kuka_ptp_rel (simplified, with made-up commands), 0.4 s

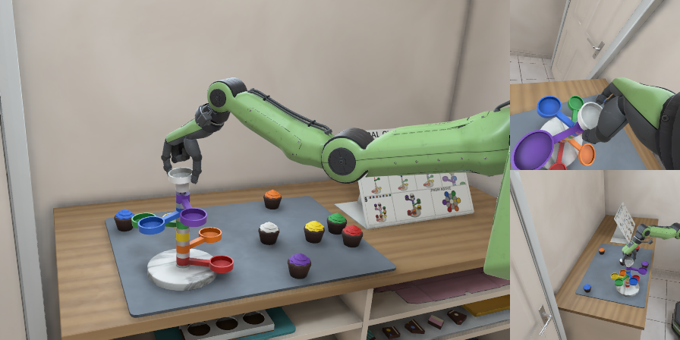R joints 67 1 45 -74 0, 773 -162 262, 1 0 -100, 100 -2 1, 35, tips 16 12 125, 15 79 125, 6 45 63, -10 43 56. Torso joints 800. Base. Camera 134 739 671, 42 -84 -34, -88 -46 5

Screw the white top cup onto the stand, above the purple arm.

PTP_REL {A1 -0.42, A2 -0.08, A3 1.15, A4 -0.64, A5 0.02}
GRIP(40.1)
SET_thumb({thumb_x -14.2, thumb_y -13.9, thumb_z 1.2})
SET_index({index_x 12.1, index_y 14.0, index_z 1.5})
SET_middle({middle_x 0.0, middle_y 0.0, middle_z 3.6})
SET_ring({ring_x 0.0, ring_y -1.0, ring_z 3.5})
